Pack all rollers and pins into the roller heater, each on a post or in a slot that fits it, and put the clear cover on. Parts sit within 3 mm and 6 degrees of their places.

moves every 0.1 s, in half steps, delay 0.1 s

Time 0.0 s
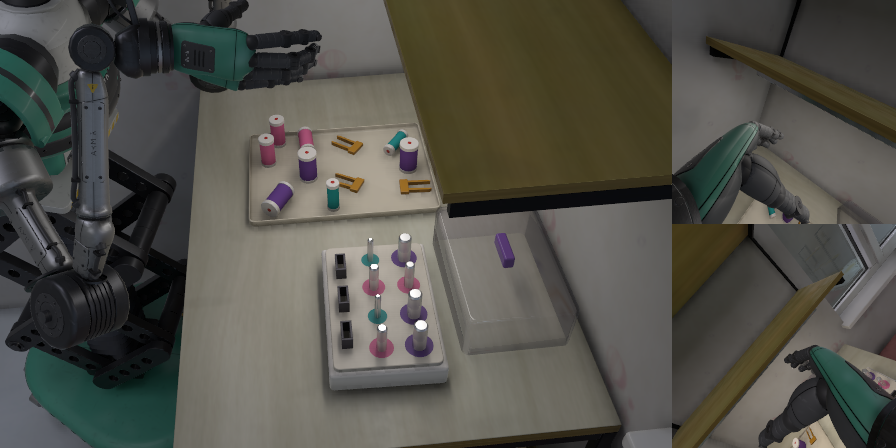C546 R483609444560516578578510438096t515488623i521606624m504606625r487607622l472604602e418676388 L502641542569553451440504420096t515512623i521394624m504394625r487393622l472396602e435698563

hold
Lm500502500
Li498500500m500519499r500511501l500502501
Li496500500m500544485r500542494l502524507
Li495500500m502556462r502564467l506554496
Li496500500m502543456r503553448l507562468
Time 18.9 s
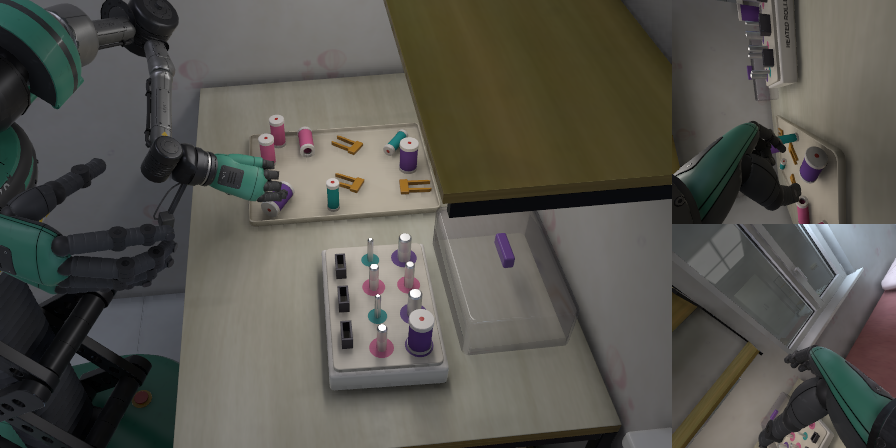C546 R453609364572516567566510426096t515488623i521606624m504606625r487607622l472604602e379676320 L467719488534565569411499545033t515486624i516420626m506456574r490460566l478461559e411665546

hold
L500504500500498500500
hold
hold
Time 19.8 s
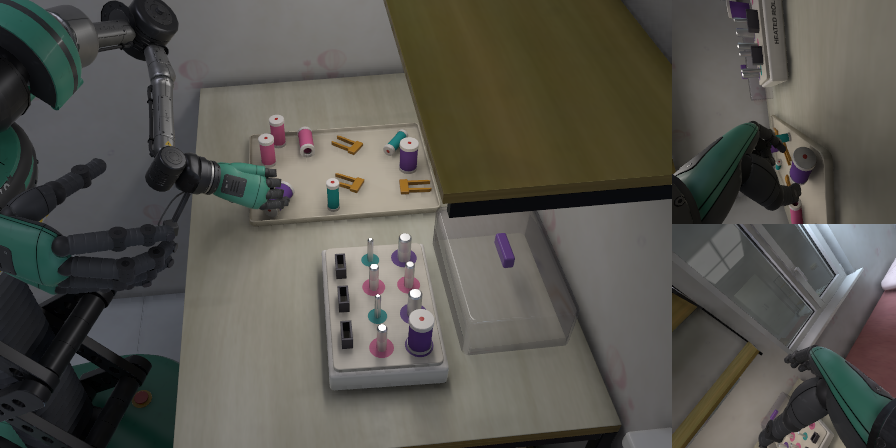C546 R453609364572516567566510426096t515488623i521606624m504606625r487607622l472604602e379676320 L468725489534564569410500544033t515486624i516420626m506456574r490460566l478461559e411668546

L501532502
L501522502
L500510500
hold
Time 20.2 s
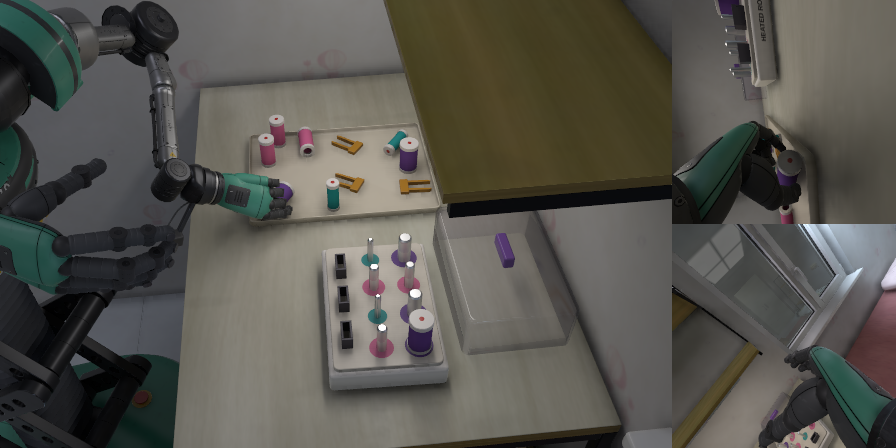C546 R453609364572516567566510426096t515488623i521606624m504606625r487607622l472604602e379676320 L469729489534564569410500544033t515486624i516420626m506456574r490460566l478461559e410670545

L500500500
L500500500
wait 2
Lt500495500i500505499
hold
Li500505500
Lt500496500i500504500
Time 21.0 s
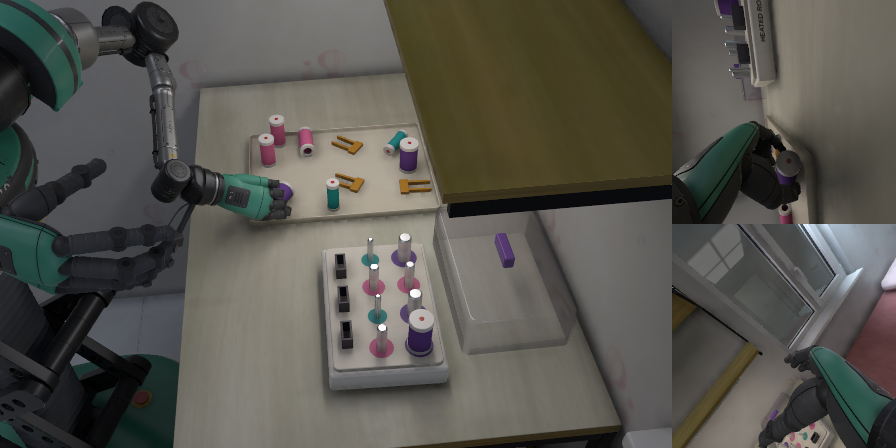C546 R453609364572516567566510426096t515488623i521606624m504606625r487607622l472604602e379676320 L469729489534564569410500544027t515482624i516424625m506456574r490460566l478461559e410670545

Lt500496500i500504500
Li500504500
Lt499496500i499504500
hold
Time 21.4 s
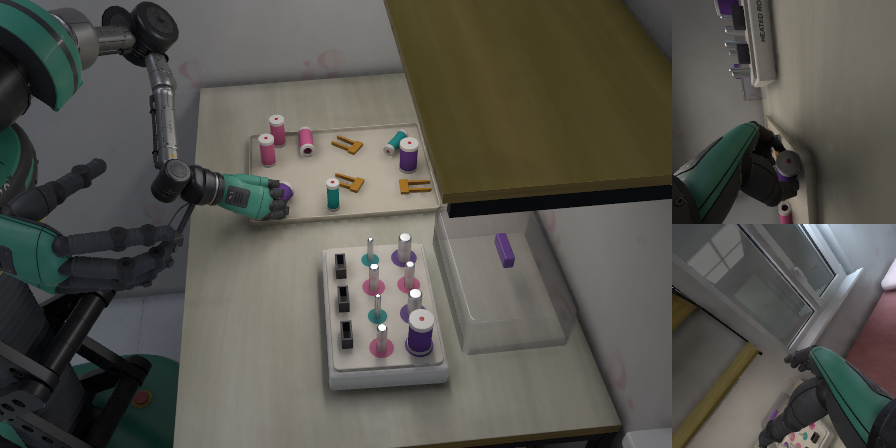C546 R453609364572516567566510426096t515488623i521606624m504606625r487607622l472604602e379676320 L469729489534564569410500544021t515479624i515428625m506456574r490460566l478461559e410670545

Lt500497500i500503500
Lt501493499i501507499m500500498r500499498l501500499
Lt501490498i502511498m500500497r500500497l501500497
Lm500500497
L500494500t501488497i501512497m500500497r500500497
L500486500m500500497r500500497l500500498
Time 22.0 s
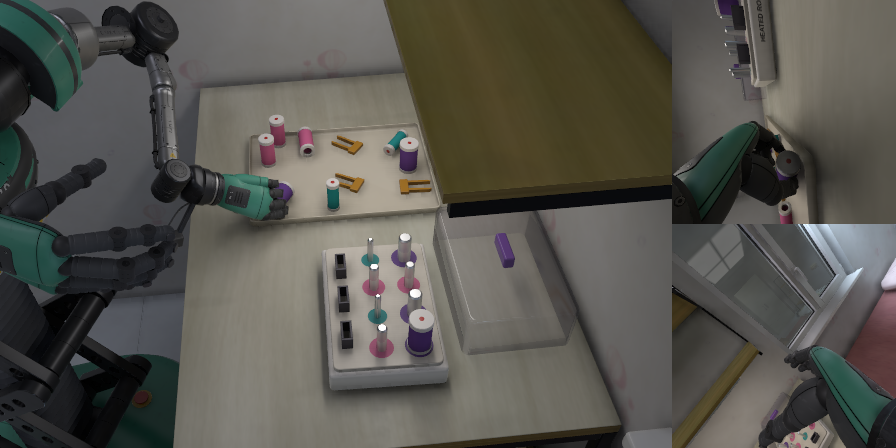C546 R453609364572516567566510426096t515488623i521606624m504606625r487607622l472604602e379676320 L469729489534564569410500544019t515477624i516429626m506456571r490460563l479461557e410670545

L504472495i501512497m500500497l500500498
L510456489498498504500m500500497r500500497l500499498
L521440480494496509500
L534430468491494512500m500500497r500499497l500499498e533496485
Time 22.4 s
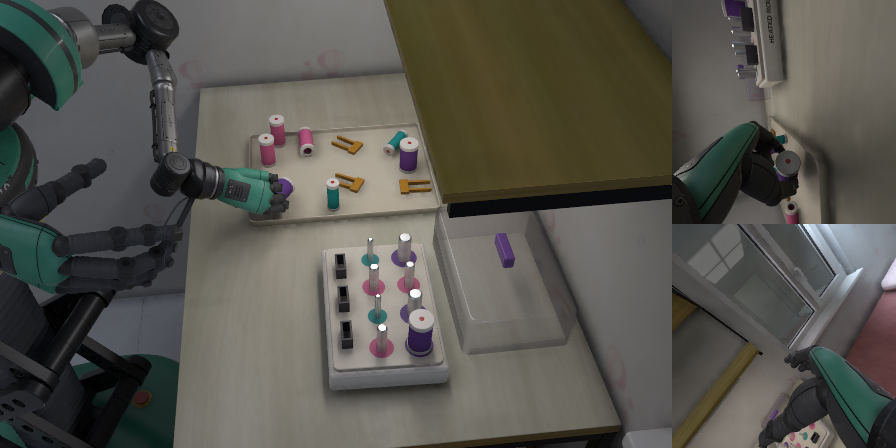C546 R453609364572516567566510426096t515488623i521606624m504606625r487607622l472604602e379676320 L471720486531567568410498543019t515477624i515430625m507456567r490460560l479460554e412668545

L545426454487494517500
L552424447484492519500
L554428446479490520500m500499498r499499498l500499498
L556432442475490520500
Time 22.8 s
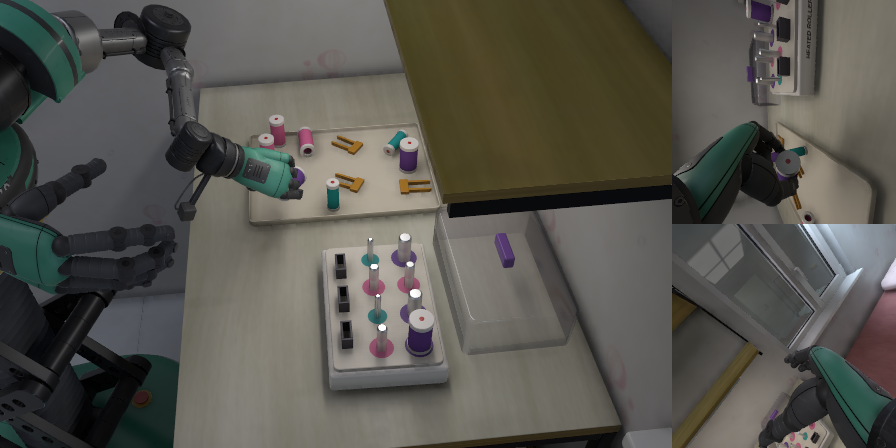C546 R453609364573516567566510426096t515488623i521606624m504606625r487607622l472604602e379676320 L479707477519576562408491539019t515477624i515430625m507456565r490459558l479459553e423671536

L559438439472492519500
L560444437468492520500m500499499r500498499
L563450438465490519500
L565456437459490518500
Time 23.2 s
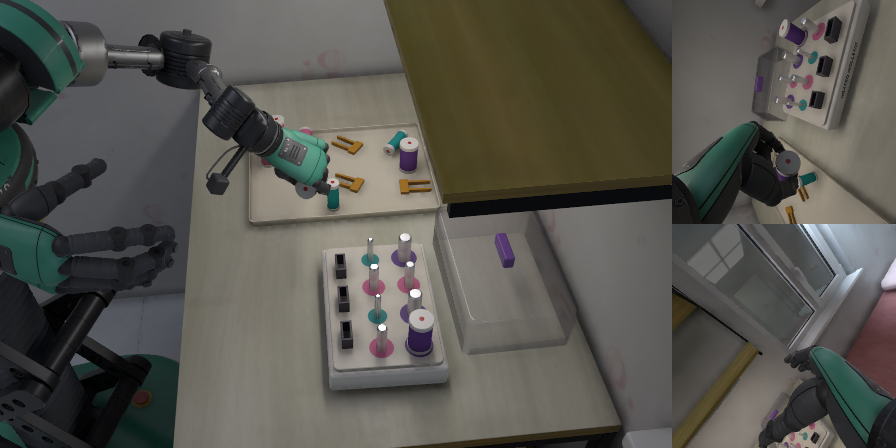C546 R453609364573516567566510426096t515488623i521606624m504606625r487607622l472604602e379676320 L493694461500591541408484535020t515477624i515430625m506455563r490457556l478458551e434674521

L566464436456490515500
L566474436453490515500
L565482437452490513500
L565490437450490510500
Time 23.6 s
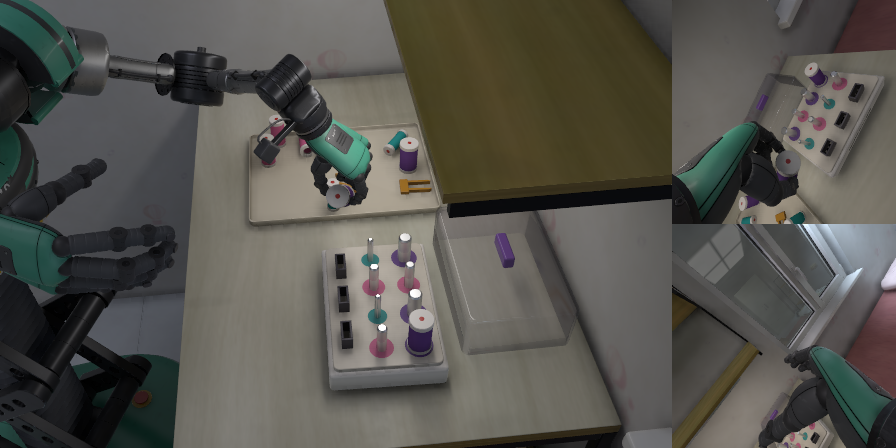C546 R453609364573516567566510426096t515488623i521606624m504606625r487607622l472604602e379676320 L504688448487598512407483534020t515477624i515430625m506455563r490457556l478458551e441674508

L564496440449488508500e511506460
L561502442448488506500
L559506443448488503500
L559512443448488503500
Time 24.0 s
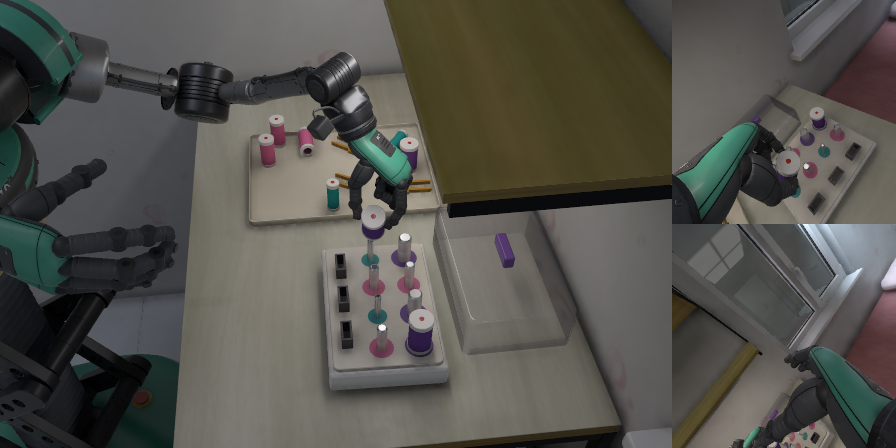C546 R453609364573516567566510426096t515488623i521606624m504606625r487607622l472604602e379676320 L517687433480594474406489532020t515477624i515430625m506455563r490457556l478458551e443676499

L555516448452488501500
L548522456458490500500
L535524469468492501500
L520522483481494500500
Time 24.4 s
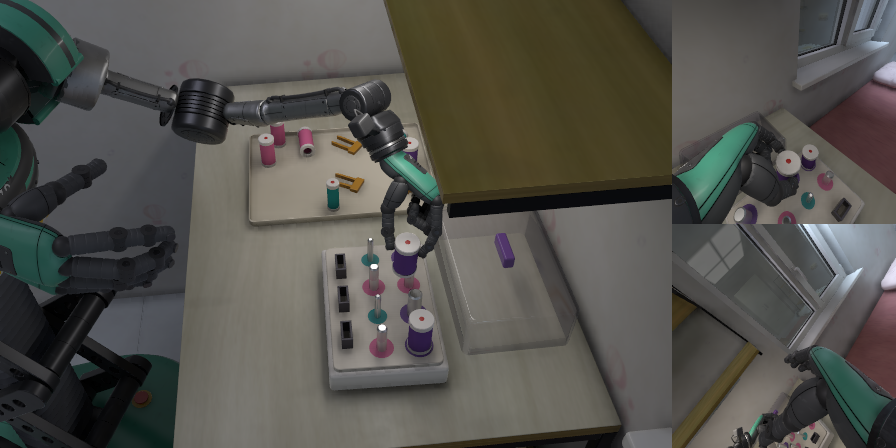C546 R453609364572516567566510426096t515488623i521606624m504606625r487607622l472604602e379676320 L529690420480578441404497528020t515477624i515430625m506455563r490457556l478458551e443679490

L509514495492496498500
L502506499
L500502500499498498500
hold
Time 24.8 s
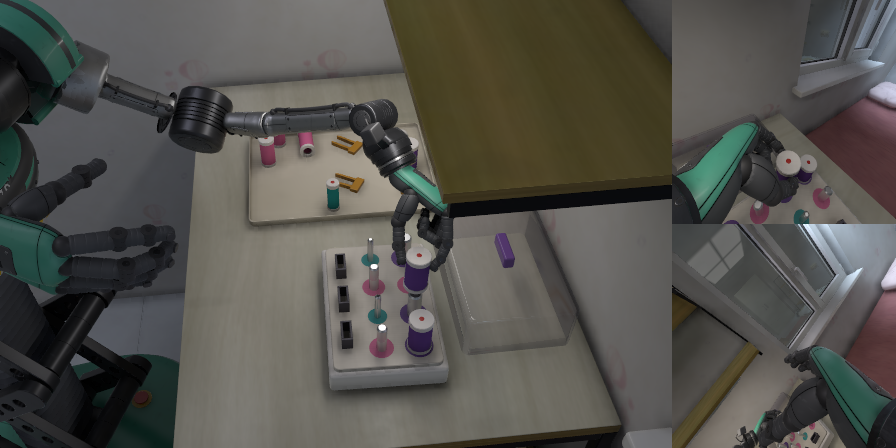C546 R453609364572516567566510426096t515488623i521606624m504606625r487607622l472604602e379676320 L530692419481576438404498527020t515477624i515430625m506455563r490457556l478458551e442680490

hold
hold
L498504501
L499508498
L498514497
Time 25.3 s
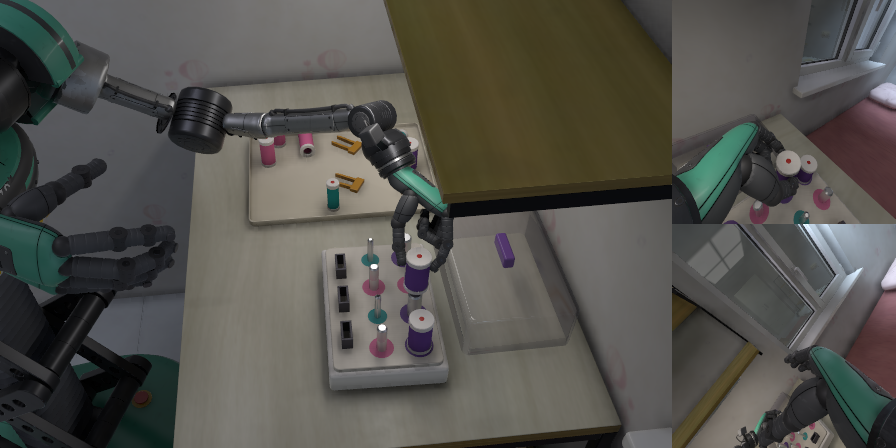C546 R453609364572516567566510426096t515488623i521606624m504606625r487607622l472604602e379676320 L530693419482576437403499526020t515477624i515430625m506455563r490457556l478458551e442681490

L498518497498502501500
L499520498
L500520500t500488498
L500524500
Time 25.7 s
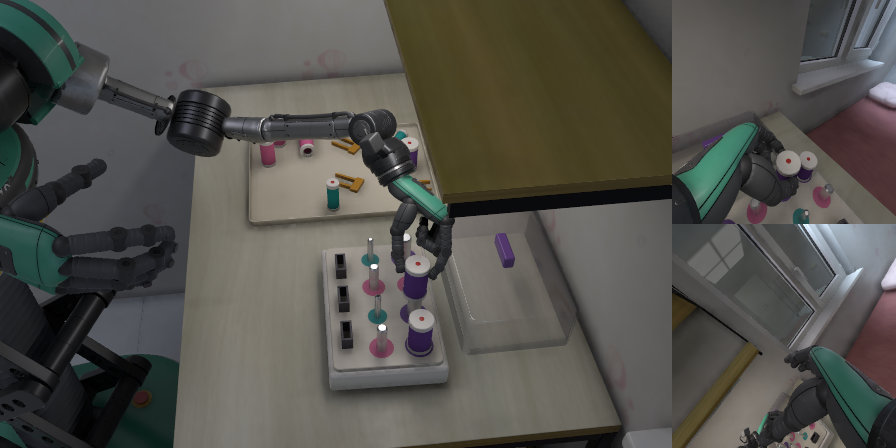C546 R453609364572516567566510426096t515488623i521606624m504606625r487607622l472604602e379676320 L530697418481575437404498527020t515477624i515430625m506455563r490457556l478458551e441682489

L500530500
L498536501
L498538501
L500536500
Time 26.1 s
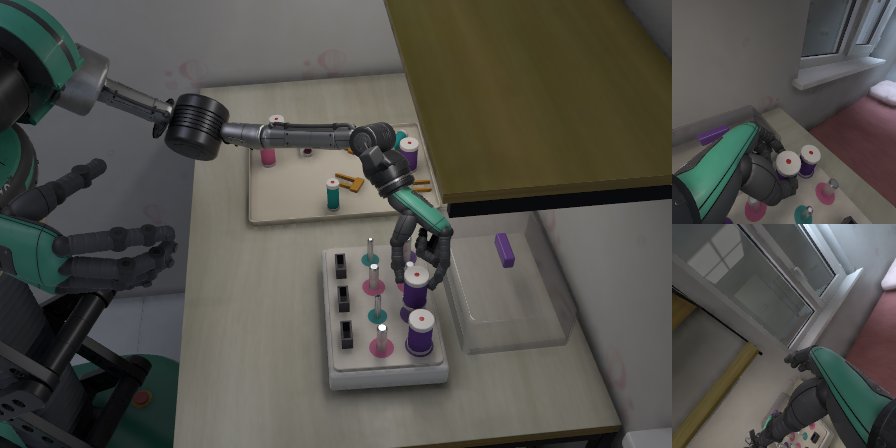C546 R453609364572516567566510426096t515488623i521606624m504606625r487607622l472604602e379676320 L530705418481575437404499527020t514477624i515430625m506455563r490457556l478458551e440684489

L500530500
L500518500
L498510501
L498504501
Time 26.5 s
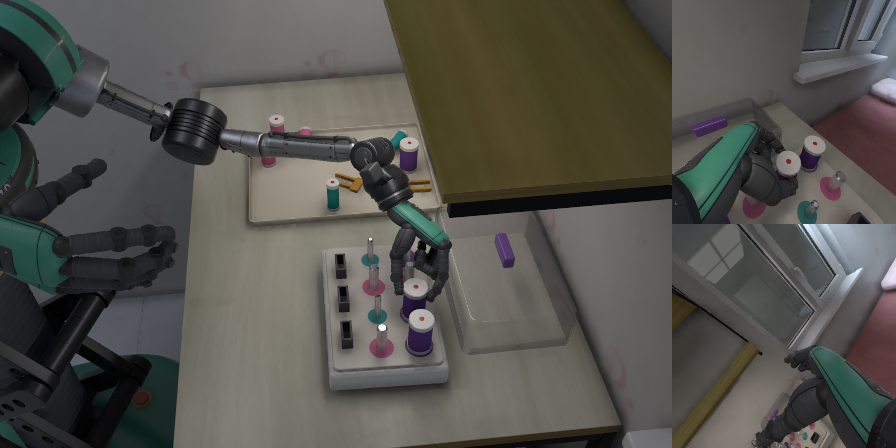C546 R453609364572516567566510426096t515488623i521606624m504606625r487607622l472604602e379676320 L530709418481575437404499527020t514477624i515430625m506455563r490457556l478458551e439685488

hold
L500504500
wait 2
L500502500t500494499i501506499
Lt500501500i500501500
L500500500i500499500
L500496500t500501500i500498500
L499488498t500502500i500498500
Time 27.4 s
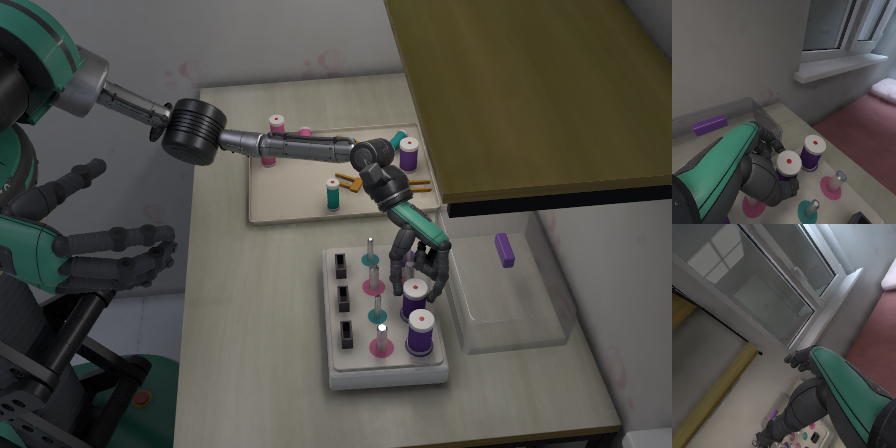C546 R453609364572516567566510426096t515488623i521606624m504606625r487607622l472604602e379676320 L530709418481575437404498527023t515479624i515428625m506455563r490457556l478458551e439685488

L498476501t500503500i500497500
L495462508500498500500t500505500i500495500m500501504r500502504l500501503
L492452517500496500500i500496500m500502507r500501504
L479458539500490500500t500502500m500502507r500502507l501502506
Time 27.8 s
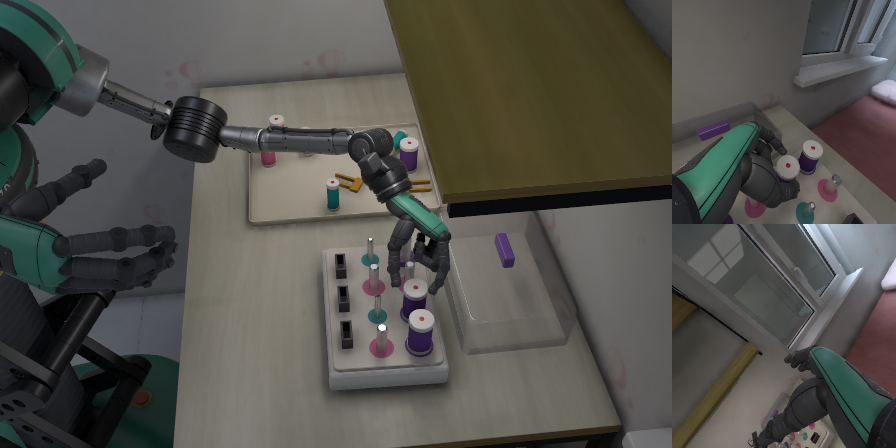C546 R453609364572516567566510426096t515488623i521606624m504606625r487607622l472604602e379676320 L529701421483575437403499524029t515484624i515423625m506456568r490458559l478459554e439685491

L466468563500486500500m500501507
L454480582500482500500m500500505r500500504l500500503
L450486591500480500500r500500502l500500502
L448492595500478500500r500500502l500500502
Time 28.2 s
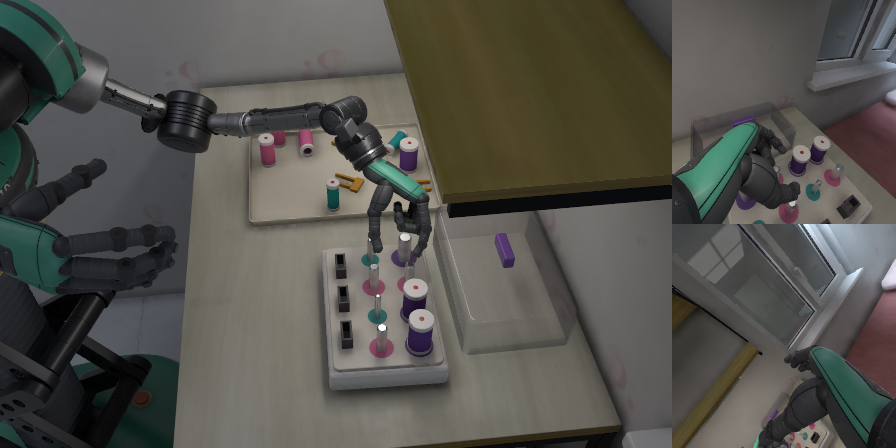C546 R453609364572516567566510426096t515488623i521606624m504606625r487607622l472604602e379676320 L521697436492576435401499512029t515484624i515423625m506457573r490459564l478460557e430691506

L448494595500478500500l501501502
L446494596501478502500m500500501r500500502
L447496598499478503500r500501501
L449498597498478501500
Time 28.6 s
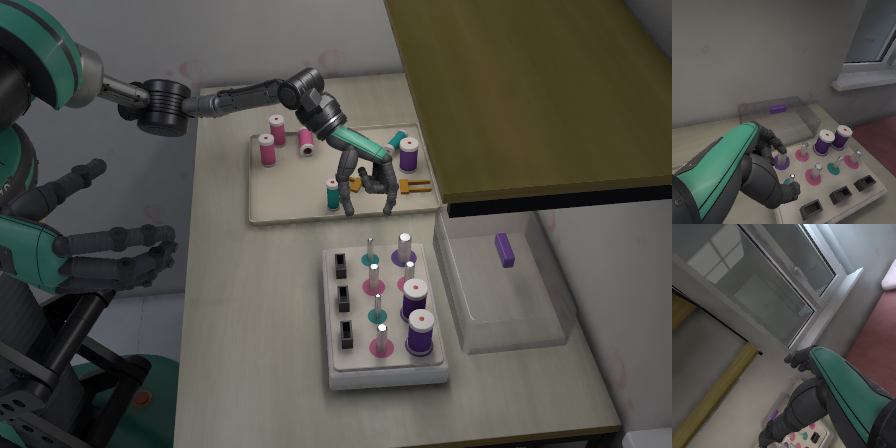C546 R453609364572516567566510426096t515488623i521606624m504606625r487607622l472604602e379676320 L510696457503576435400499494029t515484624i515423625m506457574r490459566l479461559e415694522

L449500597500478500500
L449500597501478502500
L449500597501478502500
L449502597501478502500
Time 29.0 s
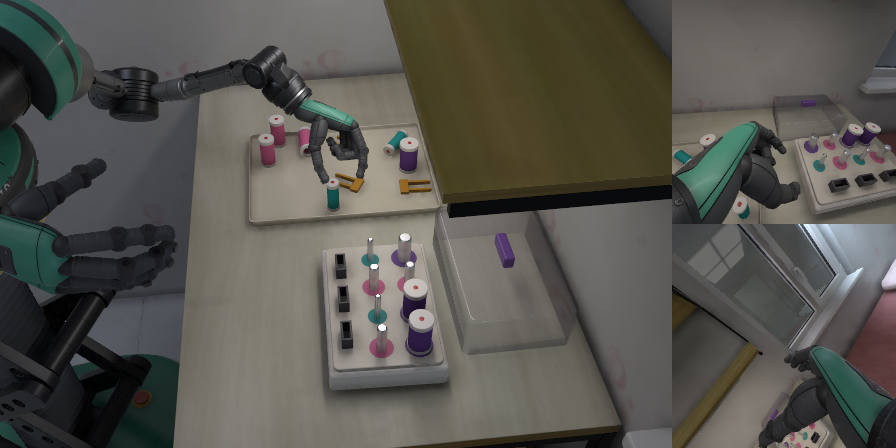C546 R453609364572516567566510426096t515488623i521606624m504606625r487607622l472604602e379676320 L498696480515576437403499475029t515484624i515423625m506457574r490460566l479461559e397694532

L449506597501478502500
L449508597500476500500
L447510598500476500500
L448512600501478502500
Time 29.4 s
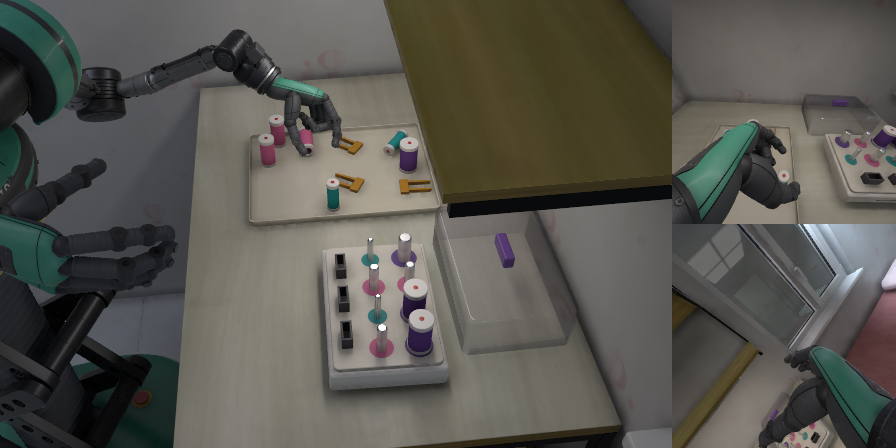C546 R453609364572516567566510426096t515488623i521606624m504606625r487607622l472604602e379676320 L489697498525576440408499461029t515484624i515423625m506457574r490460566l479461559e378697533

L450514598501478502500
L450516598501476502500
L449516597500476500500
L449520597500478500500
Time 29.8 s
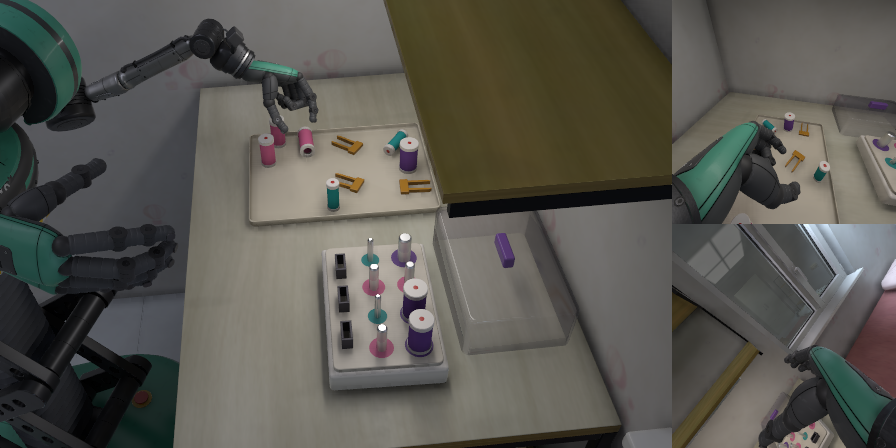C546 R453609364572516567566510426096t515488623i521606624m504606625r487607622l472604602e379676320 L477700522536577446417499444029t515484624i515423625m506457574r490460566l479461559e364698529

L449522597501478502500
L453524592501478502500
L457528583500480500500
L468534562500484500500
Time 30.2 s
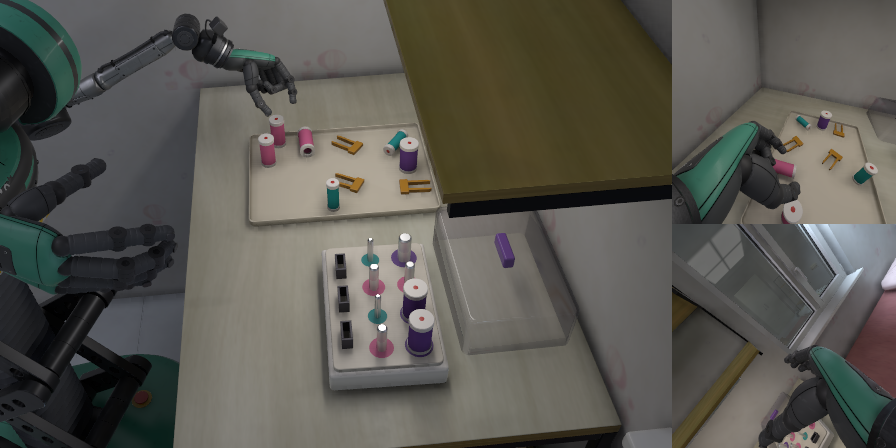C546 R453609364572516567566510426096t515488623i521606624m504606625r487607622l472604602e379676320 L469705539542577452426499433029t515484624i515423625m506457574r490460566l479461559e354698523

L478538541503488501500
L491534520
L496526505
hold
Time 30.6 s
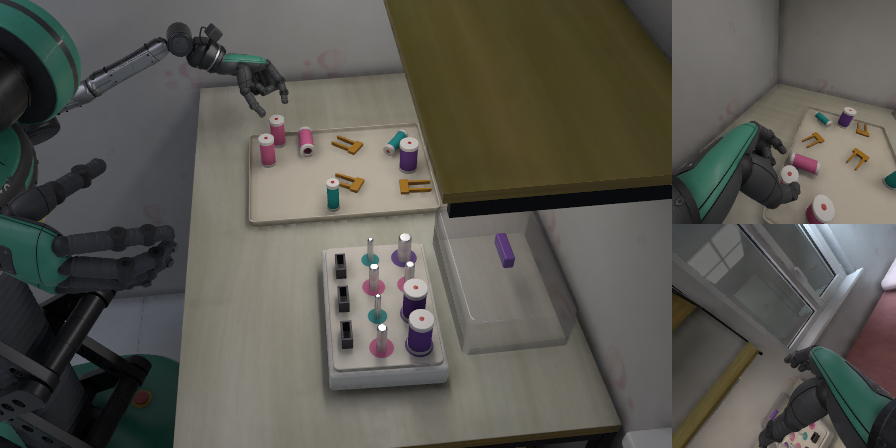C546 R453609364572516567566510426096t515488623i521606624m504606625r487607622l472604602e379676320 L466712544545577455429500429029t515484624i515423625m506457574r490460566l479461559e351699520

L500504500
hold
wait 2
L502510496499500498500
L505522492
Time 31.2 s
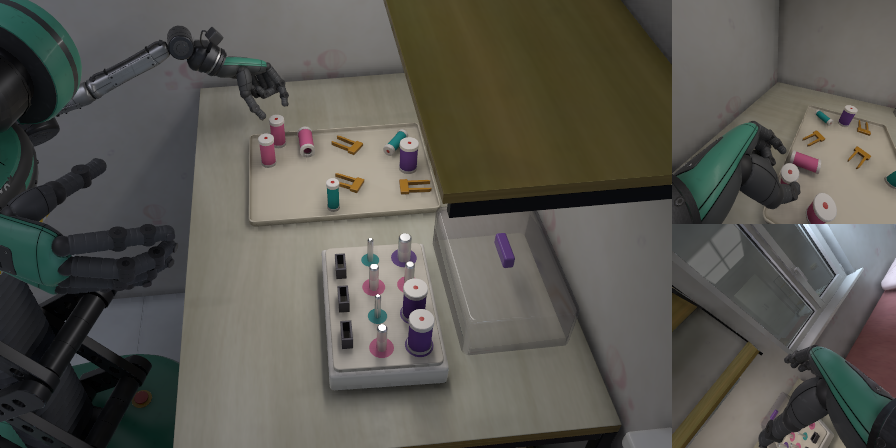C546 R453609364572516567566510426096t515488623i521606624m504606625r487607622l472604602e379676320 L466712544545577455429500429029t515484624i515423625m506457574r490460566l479461559e351699520

L503534493
L502536496
L502530499
L502522499
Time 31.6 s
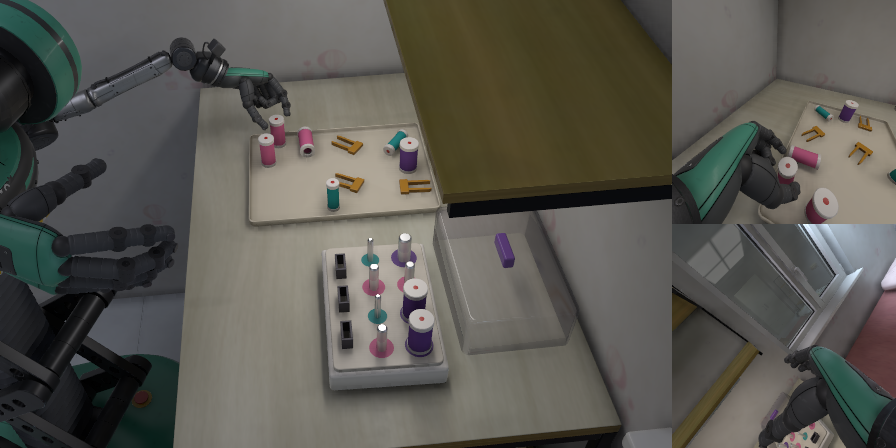C546 R453609364572516567566510426096t515488623i521606624m504606625r487607622l472604602e379676320 L467719543545577455429500429029t515484624i515423625m506457574r490460566l479461559e350701517

L500512500
hold
hold
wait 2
Lt500495500i500505500
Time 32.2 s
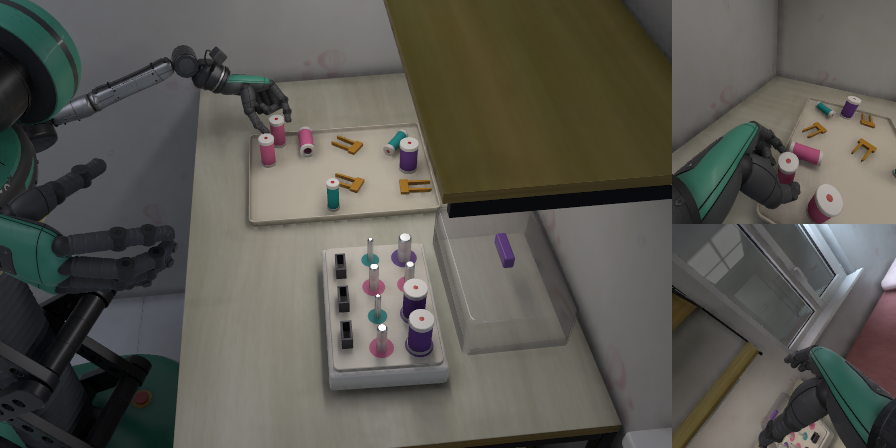C546 R453609364572516567566510426096t515488623i521606624m504606625r487607622l472604602e379676320 L467722543545577455429500429028t515483624i515424625m506457574r490460566l479461559e350701517

hold
Lt500495500i500505500
Lt500496500i500505500
Lt500496500i500505500
Lt500496500i500505500
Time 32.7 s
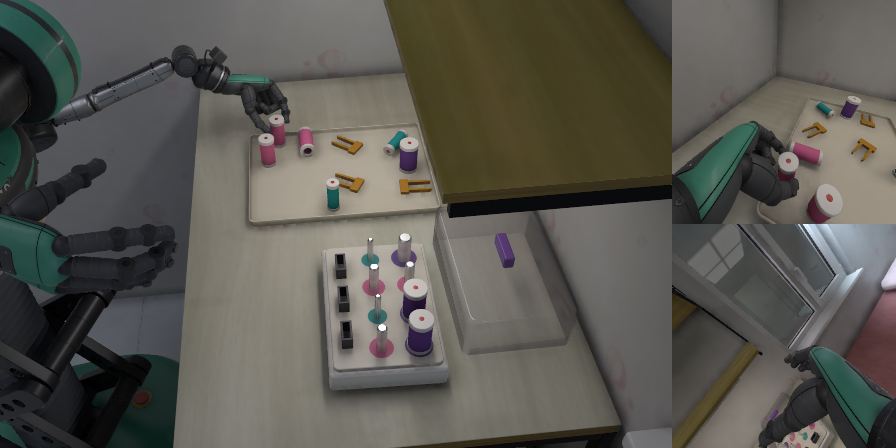C546 R453609364572516567566510426096t515488623i521606624m504606625r487607622l472604602e379676320 L467722543545577455429500429019t515477624i515430625m506457574r490460566l479461559e350701517

Lt500496500i500505500
Lt500500499i500501500
Lt500496499i500504499m500500499
Lt501491498i501508498m500500497r500500497l500500498
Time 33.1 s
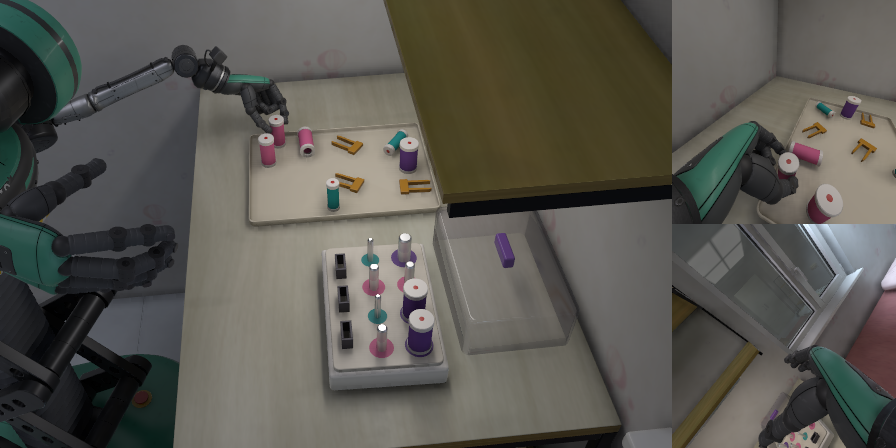C546 R453609364572516567566510426096t515488623i521606624m504606625r487607622l472604602e379676320 L467722543545577455429500429017t515477624i515432626m507457574r490460566l479461559e350701517

Lt501488498i501511497
Lm500500497r500500497l501500497
L500494500t501489498i502511497m500500497r500500497l501499497
L500486500m500500497r500500497
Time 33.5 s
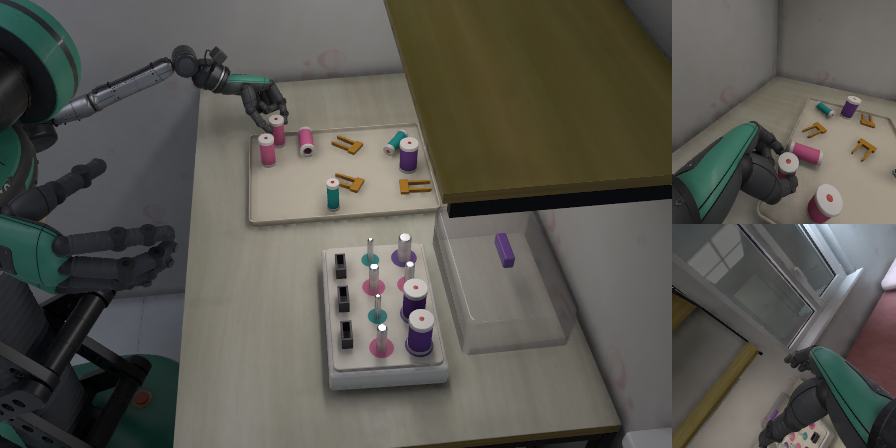C546 R453609364572516567566510426096t515488623i521606624m504606625r487607622l472604602e379676320 L467721543545577455429500429015t515475624i515433625m507457571r490460562l479461556e350701517

L503474493m500500497r500500497l500500498
L509464480i501511497m500500497r500500497l500500498
L522460459
L534462437500498500500t501488497m500500497r500499497l500499498
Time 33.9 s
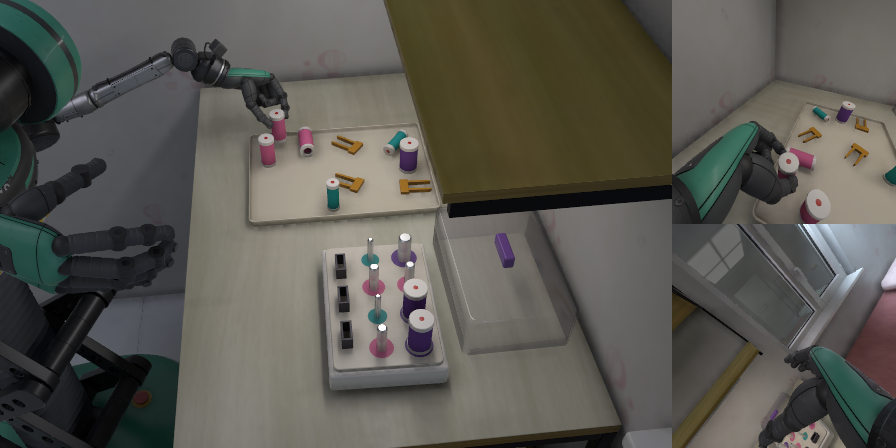C546 R453609364572516567566510426096t515488623i521606624m504606625r487607622l472604602e379676320 L470714537545577455429500429015t515475624i516433625m507456567r490460559l479460553e352701518

L544464422500496500500
L548466414500496500500m500500497l500499498
L551466410499496498500
L550468409m500499498r499499499l500499499e562518495
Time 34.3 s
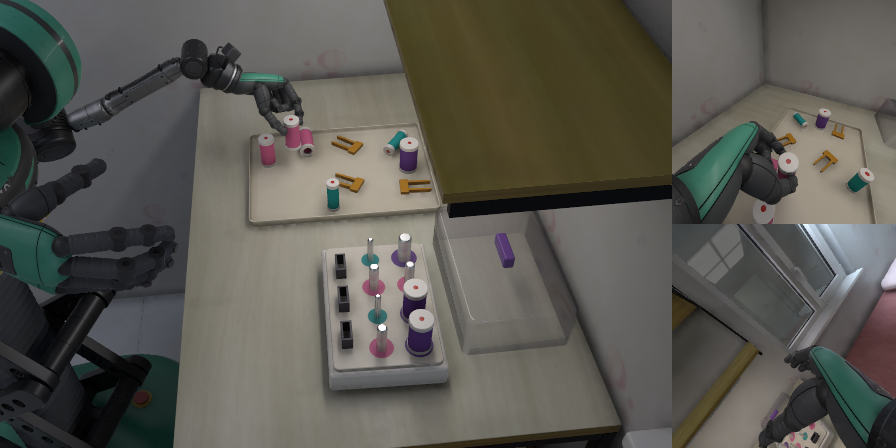C546 R453609364573516567566510426096t515488623i521606624m504606625r487607622l472604602e379676320 L481707518547576456432500427015t515475624i516433625m507456564r491459557l478459551e362706515

L550468409498496501500e569516498
L551470410
L551470410500496500500r500498499
L550472409500496500500
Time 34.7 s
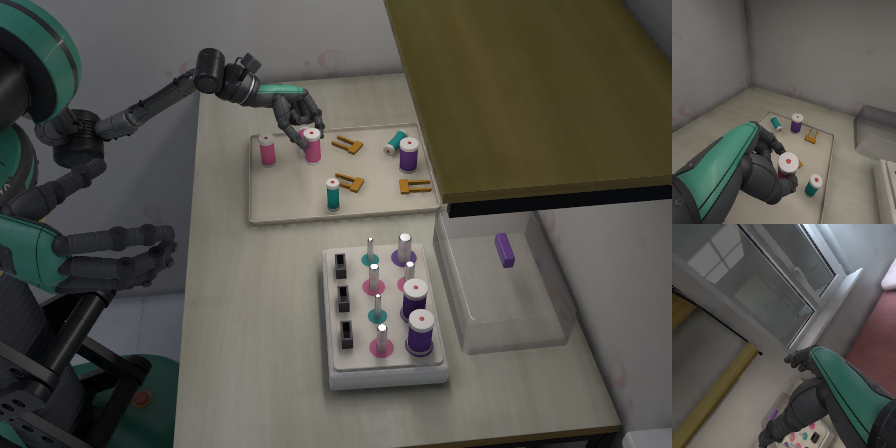C546 R453609364573516567566510426096t515488623i521606624m504606625r487607622l472604602e379676320 L490701501548577457434499425015t515475624i516433625m507455563r490458556l478459551e378709514

L550472409500496500500
L551474408500496500500
L551476408
L550478409500496500500
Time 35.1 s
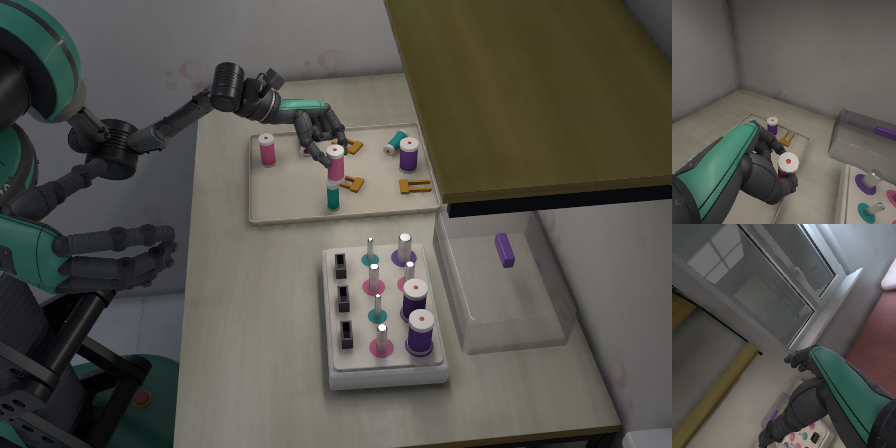C546 R453609364573516567566510426096t515488623i521606624m504606625r487607622l472604602e379676320 L502696482549577458436499423015t515475624i516433625m507455563r490457556l478458551e397710506

L550480409500496500500e579488452
L551480408500496500500e575482447
L551482408498496501500e568480439
L551484408e564476435
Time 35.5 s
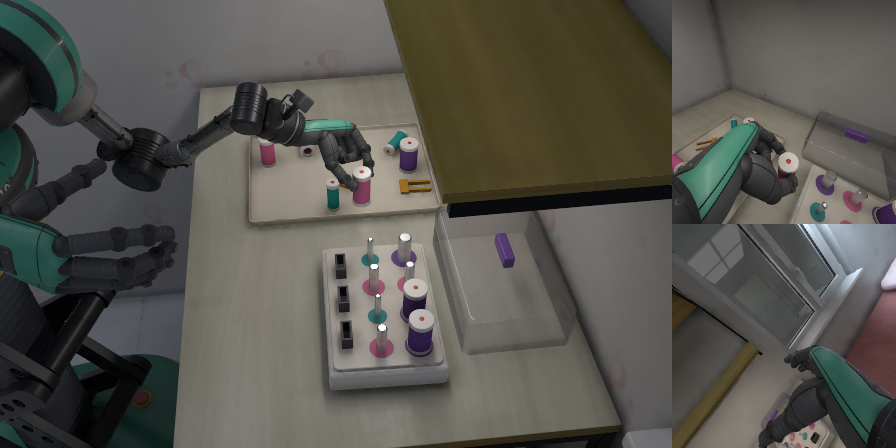C546 R453609364573516567566510426096t515488623i521606624m504606625r487607622l472604602e379676320 L513692462550577460439498421015t515475624i516433625m507455563r490457556l478458551e413706494

L550488406500496500500e563468450
L550490406e563458461
L546494414499496498500e561454472
L540502424e553456484
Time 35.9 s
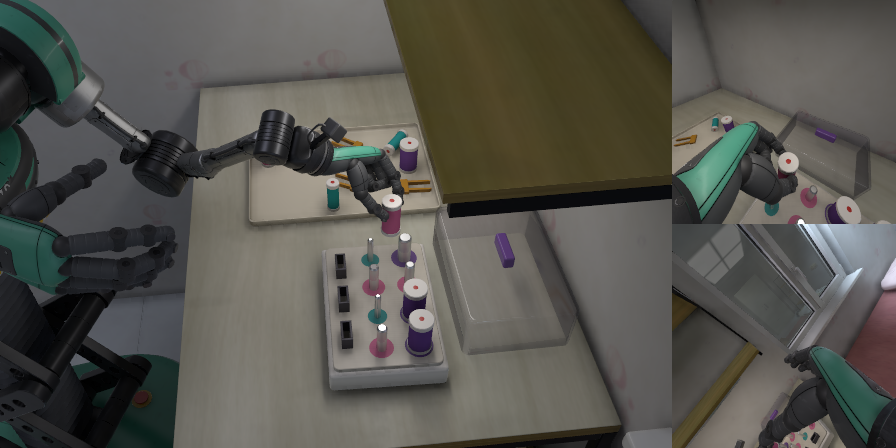C546 R453609364573516567566510426096t515488623i521606624m504606625r487607622l472604602e379676320 L524690441551577462441498419015t515475624i516433625m507455563r490457556l478458551e427698484

L530508446499498498500e539466488
L519510470e520482490
L508508486498500501500
hold
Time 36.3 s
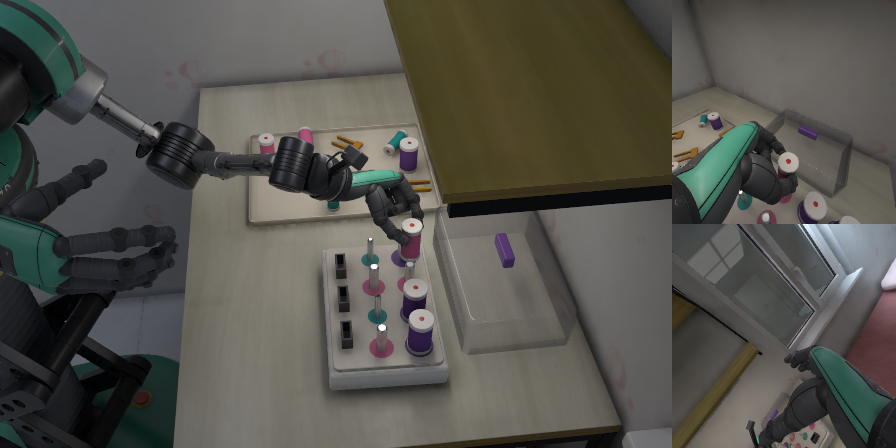C546 R453609364572516567566510426096t515488623i521606624m504606625r487607622l472604602e379676320 L528692433551577462442498418015t515475624i516433625m507455563r490457556l478458551e432693482

hold
hold
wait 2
L499504503
L499510503
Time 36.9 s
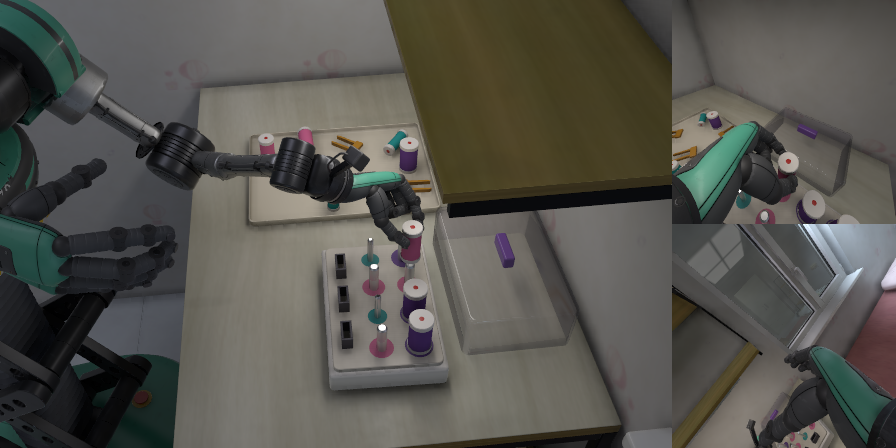C546 R453609364572516567566510426096t515488623i521606624m504606625r487607622l472604602e379676320 L528692433551577462442498418015t515475624i516433625m507455563r490457556l478458551e432693482

L499518503
L498522501501500497500
L498522501
L500520500
